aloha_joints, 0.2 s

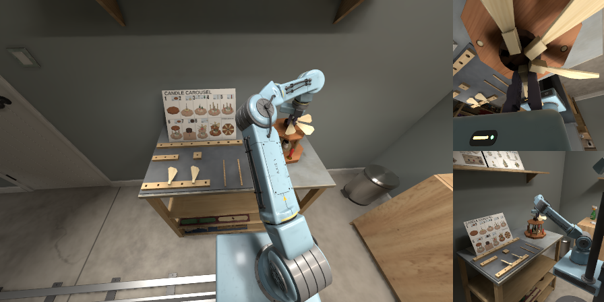R joints -19 57 -79 79 23 106 112, 608 -168 214, 1 2 -100, -35 -93 -2, 11. Torso joints 493. Base. Camera 19 181 660, 68 -3 -73, -5 -100 0
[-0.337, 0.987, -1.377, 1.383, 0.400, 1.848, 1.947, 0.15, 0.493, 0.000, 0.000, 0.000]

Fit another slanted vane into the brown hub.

[-0.338, 0.988, -1.377, 1.385, 0.402, 1.846, 1.947, 0.29, 0.493, 0.000, 0.000, 0.000]
